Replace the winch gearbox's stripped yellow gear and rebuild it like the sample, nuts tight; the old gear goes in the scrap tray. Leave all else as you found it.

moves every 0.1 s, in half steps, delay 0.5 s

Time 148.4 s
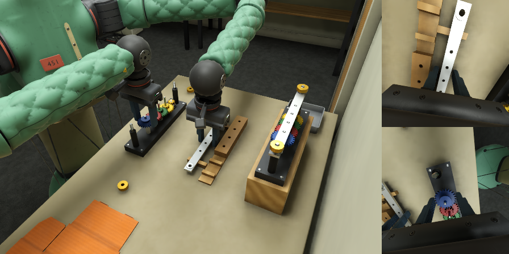C541 R462636412500600500414500550051e378581319 L507649402500600500411500546029e550586520

R495442493500490500500 L494434503
R492436483500482500500 L491420511
R486452454500472500500 L483416526
R480472421500464500500 L471416541
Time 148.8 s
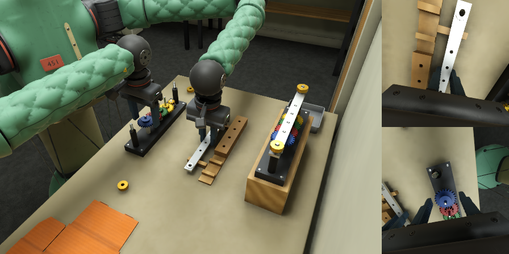C541 R462636412500600500414500550065e378581319 L508649402500600500411500546021e550585521

R472488404500462500500e417526472 L455428555e498472532
R472498402500462500500e416526476 L442444561e498474532
R472502402500462500500e420528480 L426462561e498482520
R474510402500462500500e424534482 L415476554e498488504
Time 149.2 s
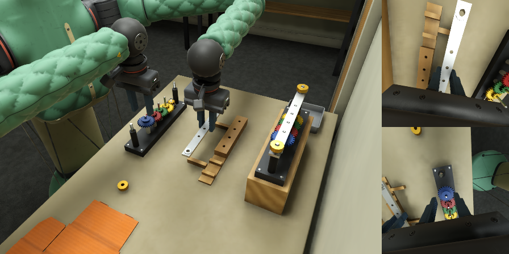C541 R462624409500600500409500541041e376575319 L506634404500600500411500546021e549579522

R475524408500462500500e433538488 L407488537e498488482
R476540416498462500500e439542488 L402496524500502502500e496490465
R482558435498462500500e457544493 L412510513e497498455
R489566458500462500500e472544495 L429520505e498506451
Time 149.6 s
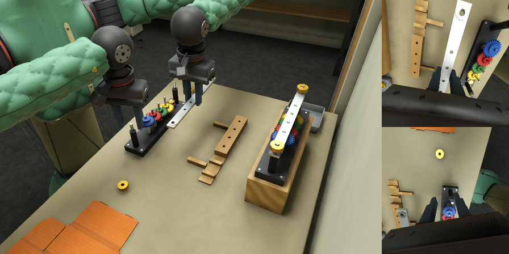C541 R456622385500600500400500510041e354580313 L494620418501600500411501546021e548571531

R495560479500462500500 L460528501e500512466
R497546492498466500500 L482530502
R500522502498480500500 L494516503
R500506504 L498504504
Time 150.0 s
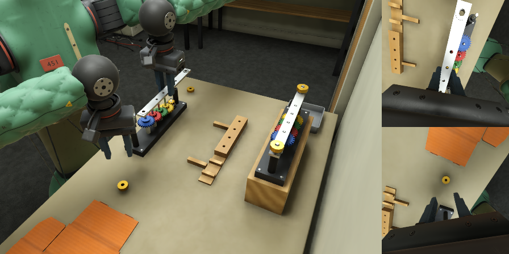C541 R452629369500600500401500485041e343585311 L476619423500600499412501547021e547568528

hold
hold
hold
hold
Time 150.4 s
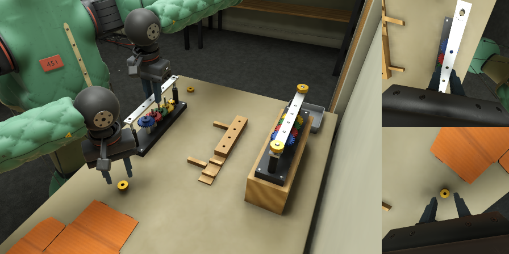C541 R451642364500600500409500459041e338593310 L468625423500600500412500547021e547569521

hold
R501496504 L502498502
hold
hold
hold
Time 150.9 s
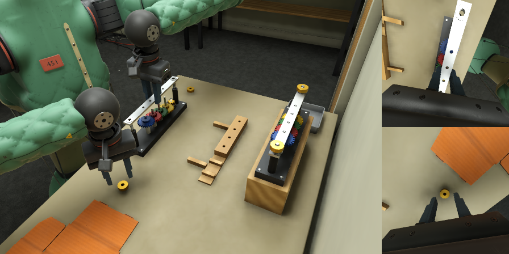C541 R451642364500600500409500458041e338593310 L468626423500600500412500547021e547569521

L498498504
L498500504
L500504502
L500508502
L498514502
L498518502
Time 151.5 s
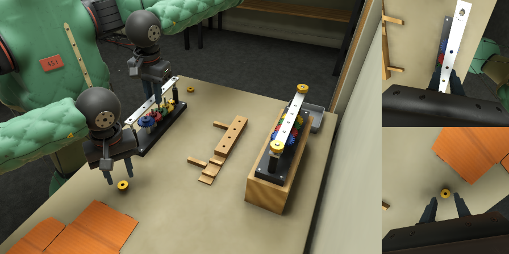C541 R451642365500600500409500458041e338593310 L469626423500600500412500547021e547569521

L500520502
L500516502
L500512504
L498510504
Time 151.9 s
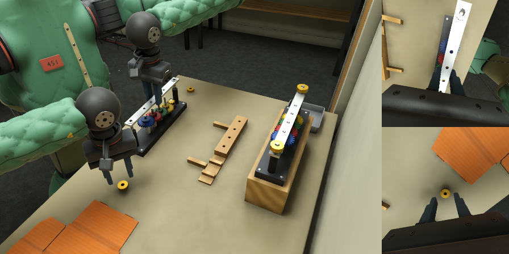C541 R451642365500600500409500458041e338593310 L469627423500600500412500547021e548570521

hold
L500500502
hold
hold
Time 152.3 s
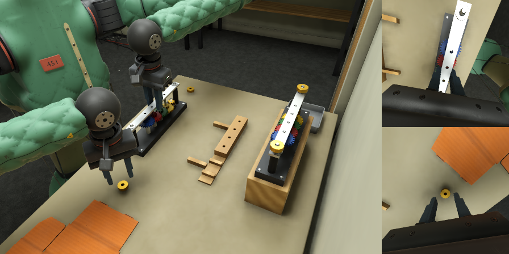C541 R451642365500600500409500458041e338593310 L469632423500600500412500547021e548573521

L500498504502500498513
hold
L500498502500500500500
hold
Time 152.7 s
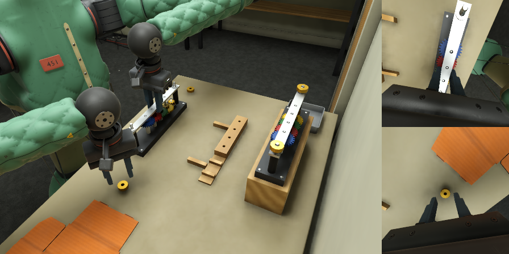C541 R451642365500600500409500459041e338593310 L469633423500600500412500547021e548574521

hold
hold
hold
hold
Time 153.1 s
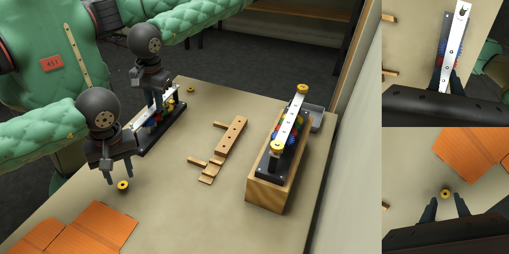C541 R451642365500600500409500458041e338593310 L469633423500600500412500547021e548574520

L498494502500500500506
L498476502
L501456506500496500500e495478505
L509446521500482500500
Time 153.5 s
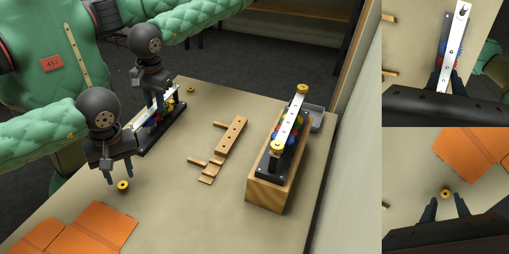C541 R451642365500600500409500458041e338593310 L469634423500600500412500547034e548574520

L521446543500466500500
L534468567500460500500
L544488584500460500500
L549496593500460500500e495518620
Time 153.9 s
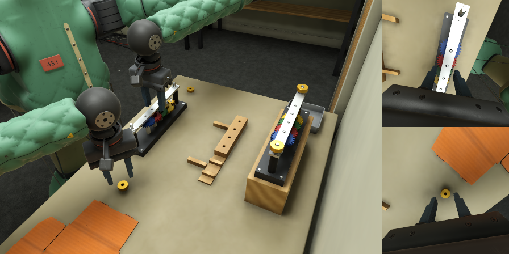C541 R451642365500600500409500458041e338593310 L469630424500600500412500547040e548573521

L551498595500458500500e488520628
L547502590502458500500e485526623
L547508590502458500500e477534618
L546522586500458498500e474540616
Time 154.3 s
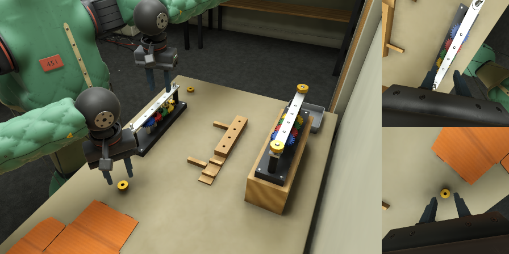C541 R451642365500600500409500458041e338593310 L474622434500600500403500524040e547568534

L541538578500460498500
L531556560502458500500
L519564539502460500500
L509562521500460500500
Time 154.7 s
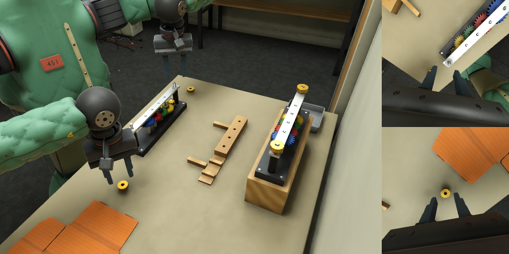C541 R451642365500600500409500459041e338593310 L485623455500600500400500492040e545572562

L501546508500462498500
L498524504500476498500
hold
L498498500
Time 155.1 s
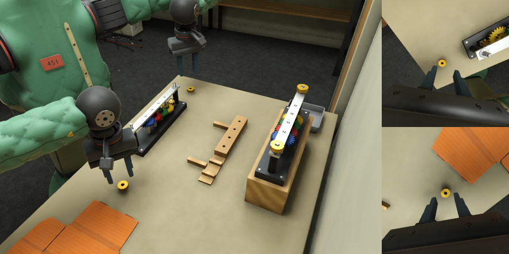C541 R451642365500600500409500459041e338593310 L494633470500600500408500461040e538582586

L498496500500500500500
R498502500 L498500500
R498518500 L498518500
R498536502 L496536498
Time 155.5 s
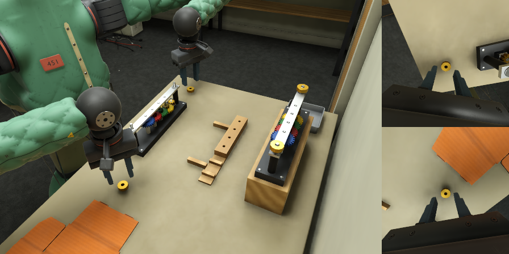C541 R451642365500600500409500458041e338593310 L495642472500600500419500442040e537587591

R498540500500498498500 L496540498e505506489
R498536500 L498534500
R496520500 L498518502
hold
R498496502
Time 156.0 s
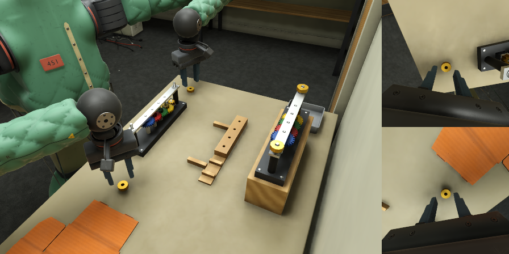C541 R451645365500600500409500458041e338596310 L495645472500600500419500442040e537589590

hold
hold
hold
L496496498
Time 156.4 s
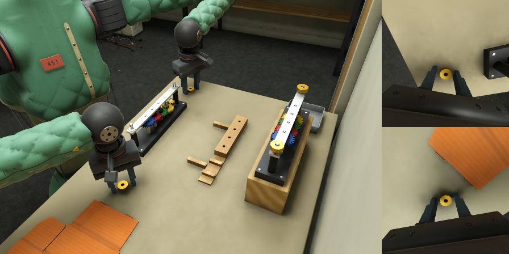C541 R451652365500600500409500458041e338598310 L495651472500600500419500442040e537589590

R496498498
hold
hold
hold
R498496502500500500460 L496496500500500500460
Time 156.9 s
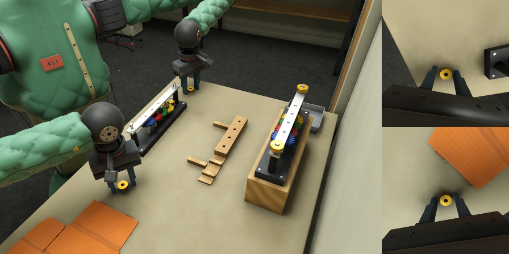C541 R451651365500600500409500458041e338598310 L495651472500600500419500442040e537589590

hold
hold
hold
hold
hold
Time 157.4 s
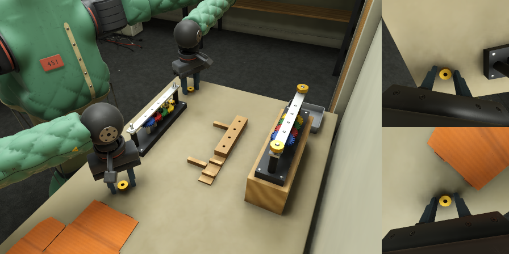C541 R451652365500600500409500458041e337598310 L494651472500600500419500442040e537589590

R498486500 L498488500
R496466500 L498470500
R498444502500494500500e506474501 L498450500500494500500
R498426504500482500500e510466501 L496436500500482500500
R500414514500472500500e516460502 L493422493500474500500
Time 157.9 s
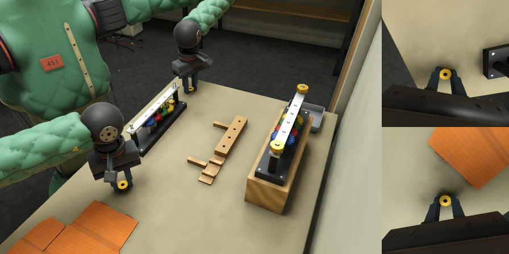C541 R451651365500600500409500458025e338598310 L494651472500600500419500442025e537589589

R502408531500470500500 L490414485502472500500
R504410549500468500500 L484414470502470500500
R506424567500468500500 L475422455500468500500e521450430
R510444584500468500500 L465438441500468500500e523446410
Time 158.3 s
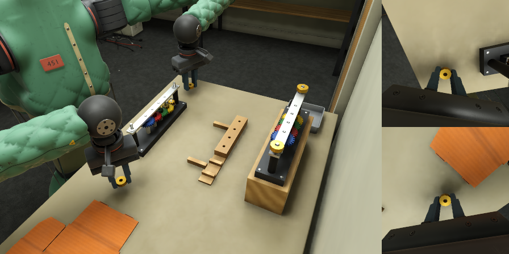C541 R451645365500600500410500456025e338595310 L494646472500600500420500440025e537588590

R511464594500468500500 L460458433500470500500e524454400
R509486594500468500500 L460480431500468500500e522462402
R506506579502468500500 L465500441500468500500
R503522557502470500500 L475514459498470500500
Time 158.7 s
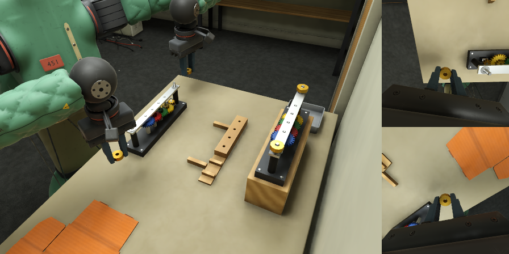C541 R452626371500600500422500437025e342586310 L493628468500600500434500425025e539581584

R501530528500474500500 L486522480498472500500
R499524510500480500500 L493520495498478500500
R498510502
L496500500500498500500
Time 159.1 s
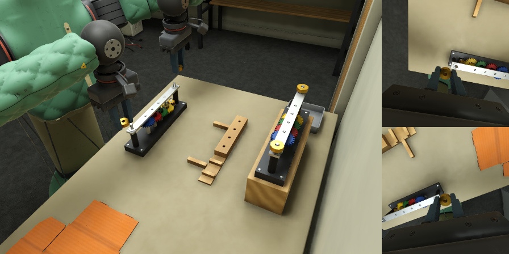C541 R454618391500600499440500420025e357580313 L485619454500600501454501411025e544569565

L496496500
hold
L498498502
R496500501 L498500502
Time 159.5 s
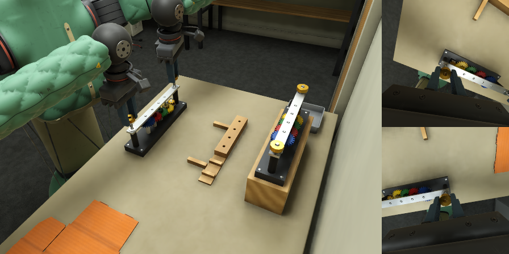C541 R455624398500600500457500410025e364584314 L482624448500600500474500403025e545568557

R496504501 L498504500
R496506501 L498506500
R498508500 L498508500
R498508500 L498508500
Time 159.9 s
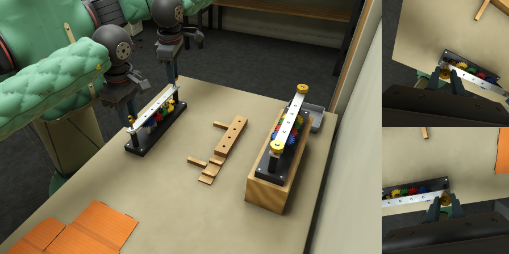C541 R455624398500600500457500410025e363584314 L482624448500600500475500403025e545569557

R498510500 L498508500
R498512500 L496510500
R498508500 L496508500
R496502501
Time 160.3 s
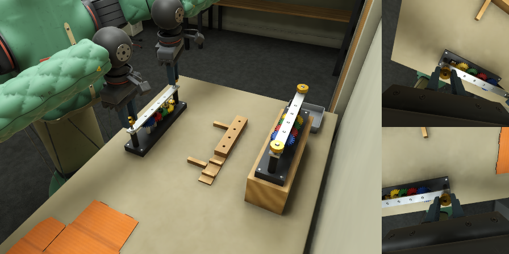C541 R455626399500600500457500410025e363585314 L482626448500600500475500403025e545569557

L496498500
hold
hold
R496500501500542500500e498496500 L496498500500542500500e503506494
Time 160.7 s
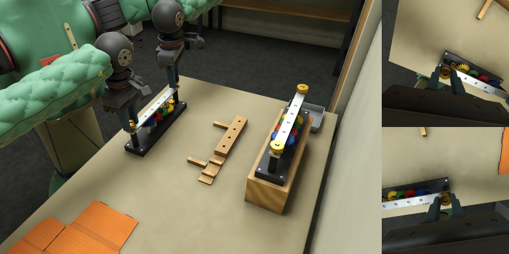C541 R455629398500600500457500410025e363587314 L482628448500600500475500403025e546571557

R496500501500586498500 L496498500500586500500
R496500500500600498500e498488500 L496498500500600500500e504516497
R496500500502604500500 L496498500500604500500
R496500500502602500500 L496498500500602500500
R496500500500602500500e498486502 L496498500500602500500e505516495
R496500500500602500500 L498498502500602500500
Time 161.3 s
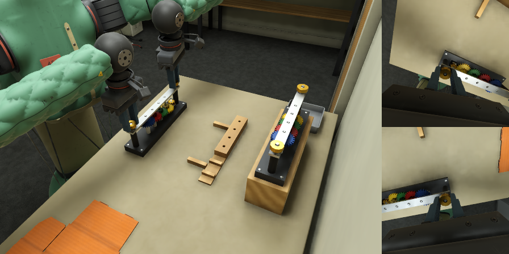C541 R455629399500600500446500416025e363586314 L482628448500600500463500407025e546571556

R496500500500602500500 L498498502500600500500
R496500500500602500500e498488502 L498498502500600500500e503516494
R496500500500604500500 L498498500500602500500
R494500499500602500500e496486501 L498500500500600500500e503516494
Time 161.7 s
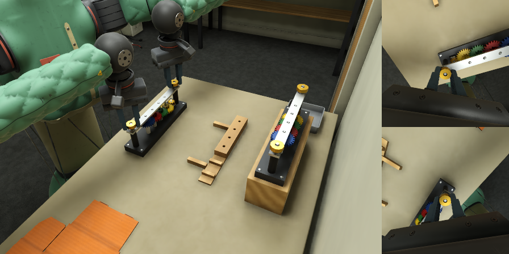C541 R455629399500600500403500477025e362583314 L482628448500600500409500459025e546574556

R494500499500602500500 L498500500500602500500
R494500499500602500500 L498500500500602500500
R494500499500602500500e498484502 L498500500500600500500e503514494
R494500499500604500500 L498500500500602500500
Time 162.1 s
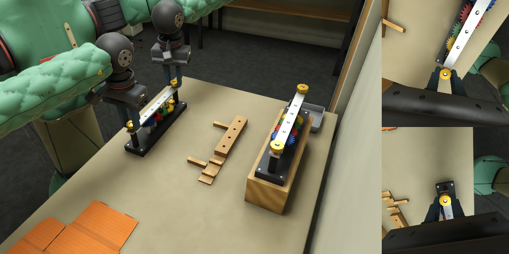C541 R455629399500600500420500559025e362577315 L482629448500600500410500544025e547577555

R496500501500604500500 L498500500500602500500
R496500501500600500500e500484504 L498500500500600500500e503516494
R496500501500602500500 L498500500500602500500
R496500501500604500500 L498500500500602500500
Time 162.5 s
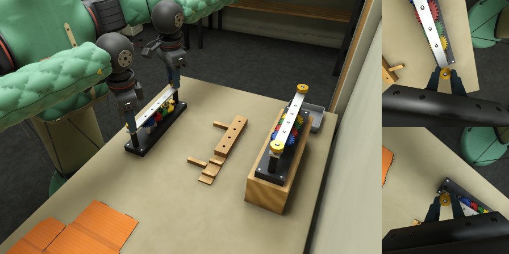C541 R455629398500600500474500597025e361574315 L482629448500600500457500590025e547580555

R496500501500602500500e500482504 L498500500500600500500e503514492
R496500501500602500500 L498500500500602500500
R496500501500600500500 L498500500500600500500
R496500501500600500500e499482506 L498500498500600500500e505512493
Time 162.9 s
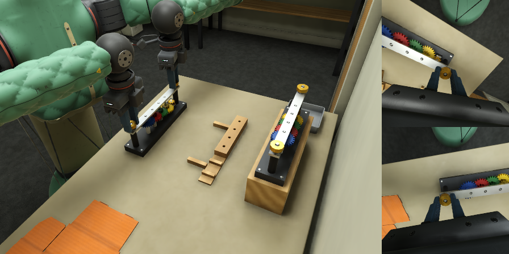C541 R455629398500600500549500587025e360569316 L482629449500600500532500595025e548582555

R496500501500596500500 L496500498500594500500
R498500502500562500500 L496500498500560500500
L496500500500522500500
R498500502
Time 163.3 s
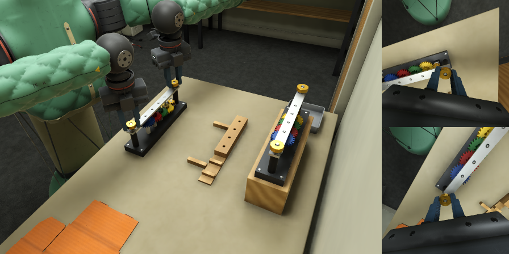C541 R455629398500600500596500527025e360564317 L482629449500600500590500544025e548584554

hold
R498500502500500500510 L496500500500500500510
hold
L496500500500498500500
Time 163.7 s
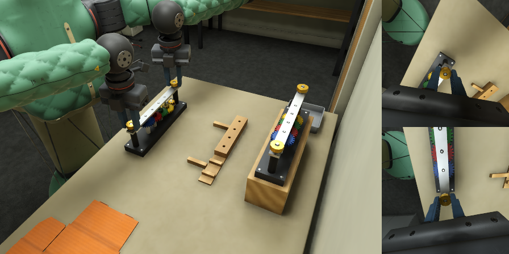C541 R455629398500600500593500464025e359560318 L482629449500600500598500482025e548586554

hold
R498496500500492498500 L498496500500492500500
R496496500500454498500e500514496 L498496500500454500500
R496498500500412500500 L498496500500412498500
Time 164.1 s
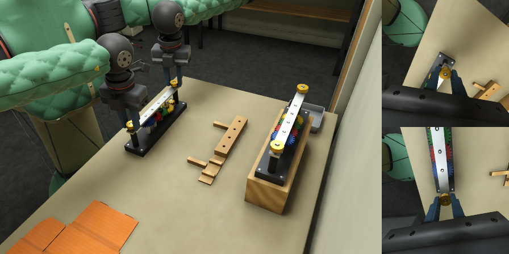C541 R455629398500600500593500464035e359560318 L482629449500600500598500481035e548587554

R498498500500394500500 L496496500500392498500e500488498
R498500500500388500500 L496498500500388500500
R498498500500388500500e509528495 L498498500500390500500
R498498502498392500500 L498498500500392500500
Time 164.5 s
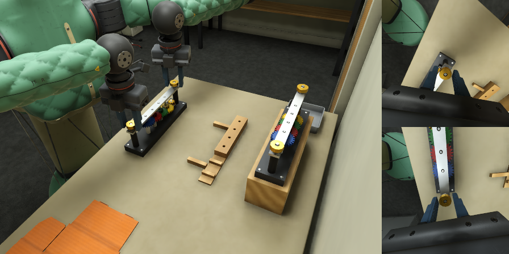C541 R455629398500600500596500470035e359560318 L482629449500600500599500488035e548587554

R498498502498392500500 L498496500500390500500e498490498
R498498502500390500500 L498496502500390500500
R498496500500392500500e505530495 L496496500500392498500
R496498500500392500500 L496498500500392498500
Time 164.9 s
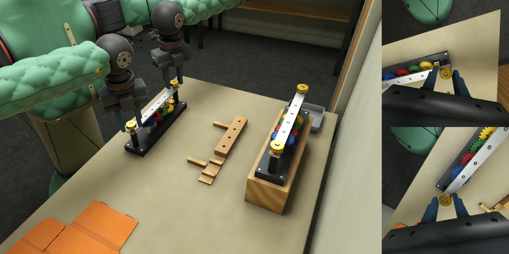C541 R455629398500600500588500548035e360566316 L482629448500600500577500563035e548584554

R496498500500390500500e506524497 L498498500500390500500e496488498
R498500500500390500500 L498498502500390500500
R498498500500390500500e504524497 L496496501500390500500
R498498500500388500500 L496496500500388500500
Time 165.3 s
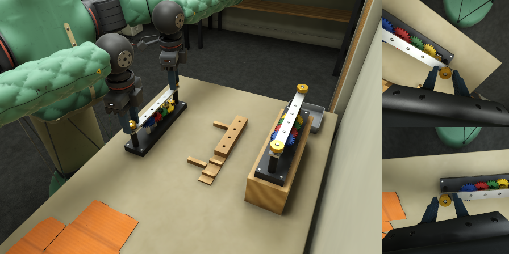C541 R455629398500600500523500597035e361571315 L482629449500600500505500600035e548582555

R498496500498392500500 L498496498500392500500e500488500
R498498502498390500500 L498498500500390500500
R498498502500390500500e504524497 L498498502500390500500
R496498500500390500500 L498496500500390500500
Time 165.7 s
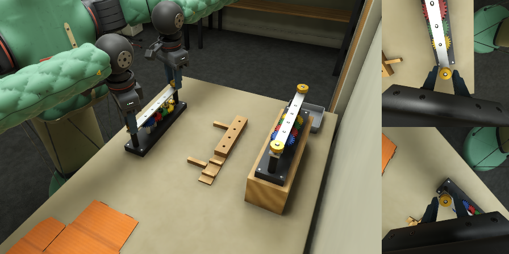C541 R455629398500600500443500582035e361576315 L482629449500600500429500570035e547579555

R496498500500388500500 L496496500500388500500e498486498
R498500500500388500500 L496498500500390500500
R498498500500390500500e504520499 L498496500500390498500
R498496502500390500500 L498498500500388500500
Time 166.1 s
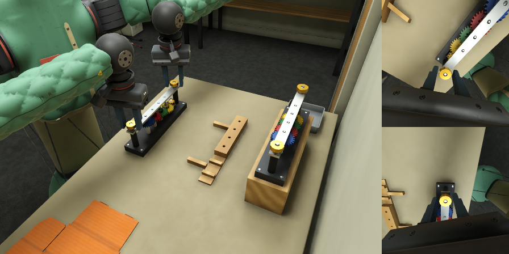C541 R455629398500600500401500514035e362580314 L482629449500600500400500495035e547576556

R498496502500392500500 L498496500500392500500e498490498
R498498500500388500500 L498496500500390500500
R496498500500390498500e500520498 L496498500500390500500e497486496
R496498500500398500500 L496498501500396500500
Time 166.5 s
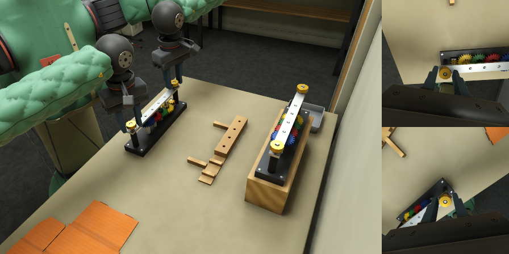C541 R455629398500600500424500434035e363585314 L482629448500600500437500422035e546573556

R496498500500436500500 L496496501500434498500
R498498500500476500500
hold
hold
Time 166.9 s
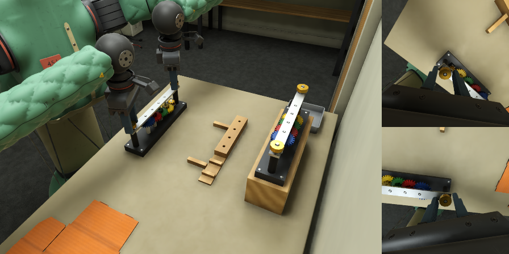C541 R455629398500600500497500400035e364588314 L482629448500600500515500401035e546570556

R498498502500500498465 L498498500500500500465
hold
hold
hold
